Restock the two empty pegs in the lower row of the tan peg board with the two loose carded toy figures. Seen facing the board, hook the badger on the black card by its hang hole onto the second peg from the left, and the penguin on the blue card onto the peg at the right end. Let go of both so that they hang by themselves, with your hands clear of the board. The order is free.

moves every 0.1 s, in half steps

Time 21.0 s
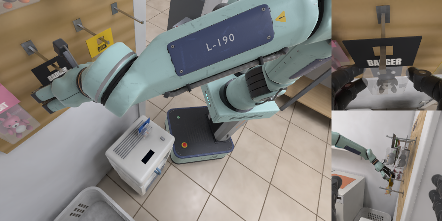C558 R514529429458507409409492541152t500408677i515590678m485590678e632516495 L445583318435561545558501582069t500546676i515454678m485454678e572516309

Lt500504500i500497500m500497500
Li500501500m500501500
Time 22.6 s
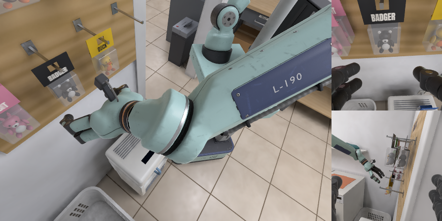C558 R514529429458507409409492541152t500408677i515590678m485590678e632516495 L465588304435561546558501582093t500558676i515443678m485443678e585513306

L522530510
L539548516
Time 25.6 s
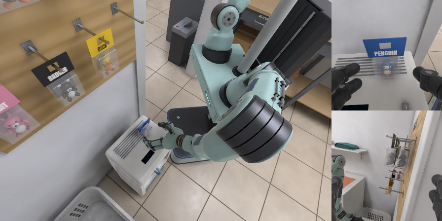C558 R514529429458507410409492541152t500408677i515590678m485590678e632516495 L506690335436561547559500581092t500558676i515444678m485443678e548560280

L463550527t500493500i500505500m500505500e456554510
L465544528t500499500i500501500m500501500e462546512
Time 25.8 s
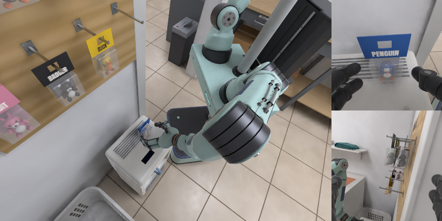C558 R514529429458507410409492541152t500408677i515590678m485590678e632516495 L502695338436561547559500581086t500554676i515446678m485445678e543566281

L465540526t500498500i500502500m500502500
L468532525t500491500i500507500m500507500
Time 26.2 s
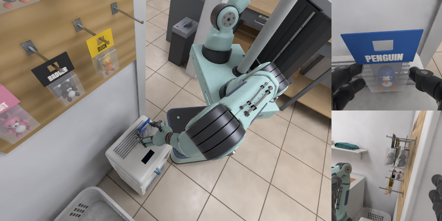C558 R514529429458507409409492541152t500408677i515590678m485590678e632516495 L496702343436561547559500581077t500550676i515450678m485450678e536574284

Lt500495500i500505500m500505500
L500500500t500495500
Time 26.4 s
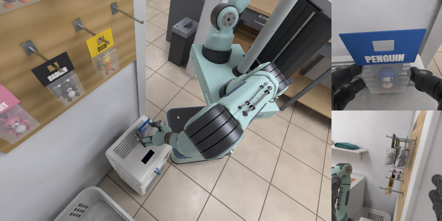C558 R514529429458507409409492541152t500408677i515590678m485590678e632516495 L496702343436561546559500581074t500548676i515452678m485451678e535574285

Lt500495500i500505500m500505500
Lt500495500i500505500m500505500
Lt500501500i500505500m500505500
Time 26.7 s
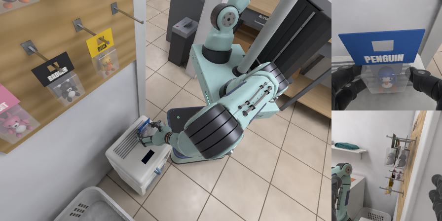C558 R514529429458507409409492541152t500408677i515590678m485590678e632516495 L496702343436561546559500581067t500545677i515455678m485455678e535574285

Lt500493499i500505499m500505499
Lt500485497i500510498m500510498
Lt500477495i500514497m500514497
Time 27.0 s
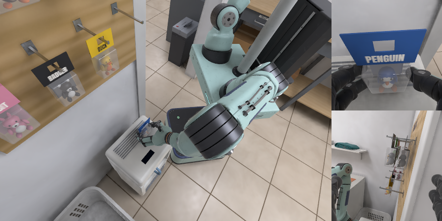C558 R514529429458507409409492541152t500408677i515590678m485590678e632516495 L496702343436561546559500581065t500544676i515456678m485456678e535574285

L500490500m500514498
L500472500i500516498m500516498
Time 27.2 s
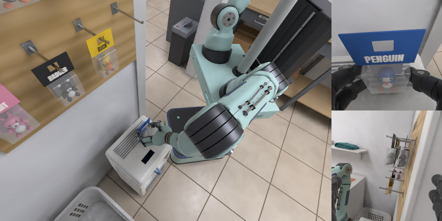C558 R514529429458507409409492541152t500408677i515590678m485590678e632516495 L496701343436561546559500581064t500543676i515456678m485456678e536574285

L498450493
L493430485
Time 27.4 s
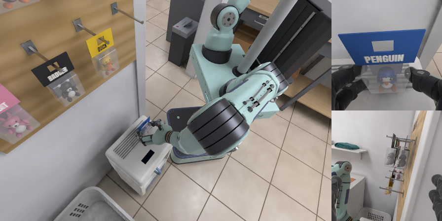C558 R514529429458507409409492541152t500408677i515590678m485590678e632516495 L496698342436561546559500581064t500543676i515456678m485456678e537568285

L487414476e547406506
L485400471e562394509
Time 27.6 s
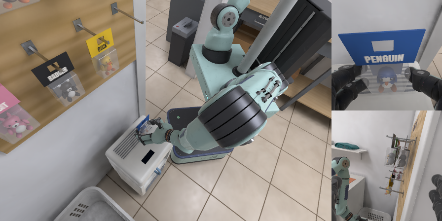C558 R514529429458507409409492541152t500408677i515590678m485590678e632516495 L494688340436561546559500581064t500543676i515456678m485456678e542559286

L485392469e573390515
L488388473e579394522
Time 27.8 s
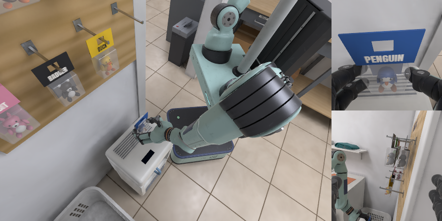C558 R514529429458507409409492541152t500408677i515590678m485590678e632516495 L493677336436562546558500581064t500543676i515456678m485456678e549547288

L490388480
L493386485
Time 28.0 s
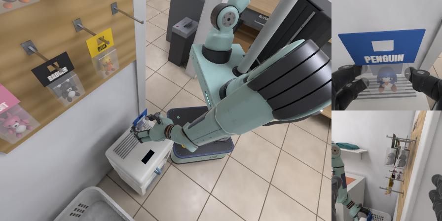C558 R514529429458507409409492541152t500408677i515590678m485590678e632516495 L492665334436562546558500581064t500543676i515456678m485456678e558536291

L498386493
L503386499
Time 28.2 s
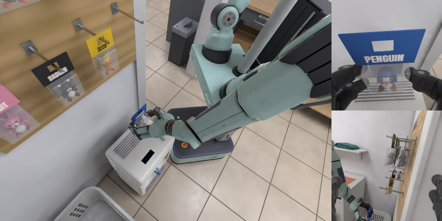C558 R514529429458507409409492541152t500408677i515590678m485590678e632516495 L492653333436562546558500581064t500543676i515456678m485456678e567527295

L506388506
L511388517
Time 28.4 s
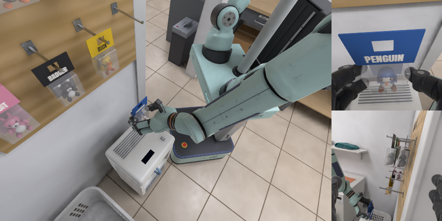C558 R514529429458507409409492541152t500408677i515590678m485590678e632516495 L492641333436562546558500581064t500543676i515456678m485456678e577519300

L516390527
L522394535
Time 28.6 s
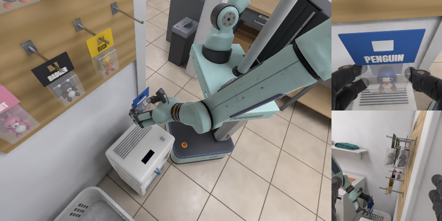C558 R514529429458507409409492541152t500408677i515590678m485590678e632516495 L494629336436562546558500581064t500543676i515456678m485456678e588513306

L525398543
L529400550
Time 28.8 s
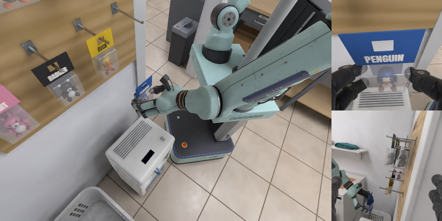C558 R514529429458507409409492541152t500408677i515590678m485590678e632516495 L497619340436562546558501581064t500543676i515456678m485456678e599509311

L528402554
L525404555
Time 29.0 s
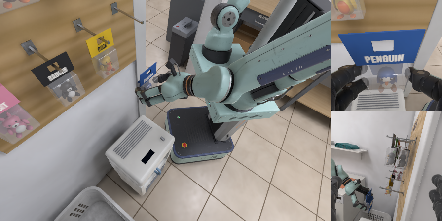C558 R514529429458507409409492541152t500408677i515590678m485590678e631516495 L500608346436562546558501581064t500543676i515457678m485456678e611506316

L519410553
L512420549
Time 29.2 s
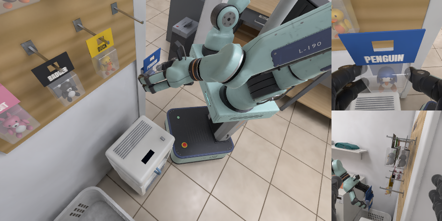C558 R514529429458507409409492541152t500408677i515590678m485590678e632516495 L502601350436562546558501581064t500543676i515457678m485456678e620506320

L503430546
L498440542
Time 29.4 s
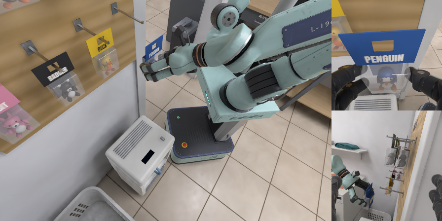C558 R514529429458507409409492541152t500408677i515590678m485590678e632516495 L503591356436562546558501581064t500543676i515456678m485456678e625506323

L489446538
L480450538
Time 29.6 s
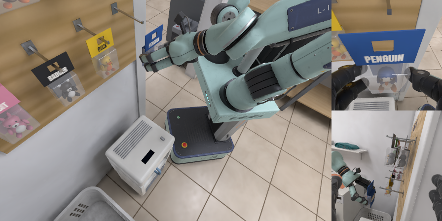C558 R514529429458507409409492541152t500408677i515590678m485590678e632516495 L502586360436562546558501581064t500543676i515456678m485456678e627506325

L475460534
L474472527
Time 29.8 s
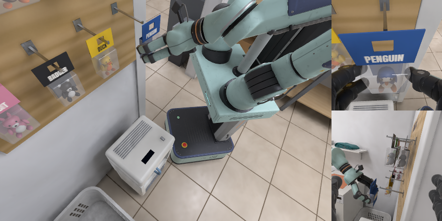C558 R514529429458507409409492541152t500408677i515590678m485590678e632516495 L499581364436562546558500581064t500543676i515456678m485456678e626505326

L479482518
hold
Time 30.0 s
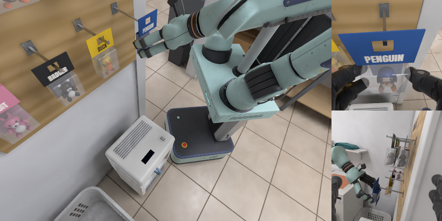C558 R514529429458507409409492541152t500408677i515590678m485590678e632516495 L497579366436562546559500581064t500543676i515457678m485456678e624505326

L497498501
hold
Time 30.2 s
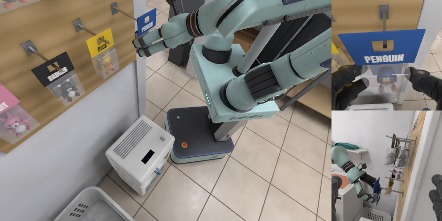C558 R514529429458507409409492541152t500408677i515590678m485590678e632516495 L496579366436562546559500581064t500543676i515456678m485456678e624505326

hold
L497508503
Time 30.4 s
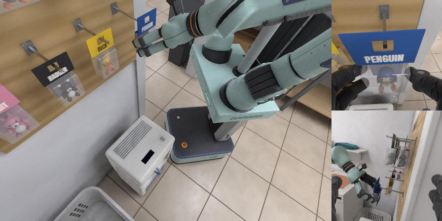C558 R514529429458507409409492541152t500408677i515590678m485590678e632516495 L496579366436561546559500581064t500543676i515456678m485456678e624505326

L494516506
L492522506
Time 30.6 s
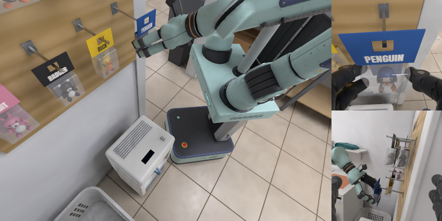C558 R514529429458507409409492541152t500408677i515590678m485590678e632516495 L496580367436561546559500581064t500543676i515456678m485456678e622505325

L494520506
L490512509
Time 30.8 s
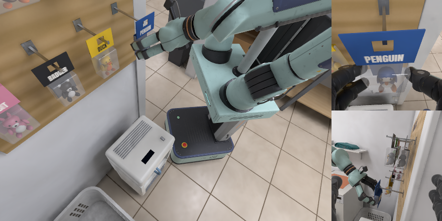C558 R514529429458507409409492541152t500408677i515590678m485590678e632516495 L495583368436561546559500581064t500543676i515456678m485456678e620505324

L488504511
L483500513
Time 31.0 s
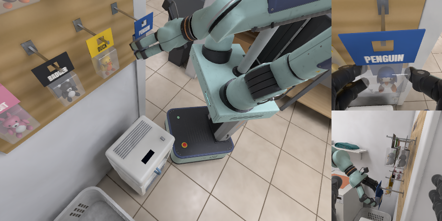C558 R514529429458507409409492541152t500408677i515590678m485590678e632516495 L494583369436561546559500581064t500543676i515456678m485456678e618505323

L480500514
L477502517
